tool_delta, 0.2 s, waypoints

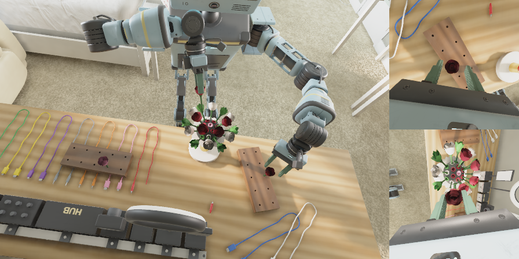R 57 546 501, 17 89 -43, 14 -45 -88, 36. L 370 747 277, -26 93 -25, -81 -7 58, 53. Base. Camera 880, 6 86 51, 100 -7 0

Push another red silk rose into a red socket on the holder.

R518498541499501500494 L500500500 B500500500
